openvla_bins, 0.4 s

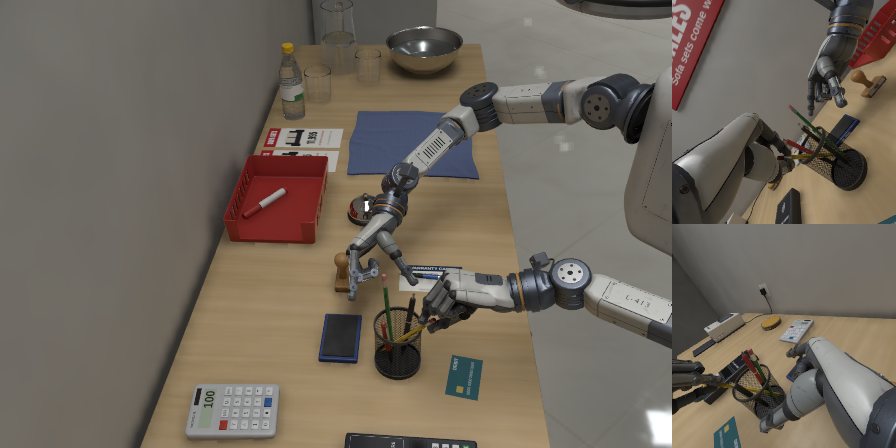R 80 110 1098, 28 90 -33, -95 20 -25, 70, tips 15 -12 123, 15 104 124, 7 43 74, -10 40 66, -21 39 59. L 149 155 998, -61 70 37, 78 62 9, 0, tips 15 -36 125, 17 -54 126, 6 -44 66, -10 -41 58, -21 -39 54. Camera 888, -5 -78 -63

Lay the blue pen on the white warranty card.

128 128 128 128 128 128 186 128 128 128 128 128 128 128 128 128 128 128 128 128 128 128 127 118 121 119 129 122 0 129 128 128 128 128 128 128 127 127 127 127 128 128 127 127
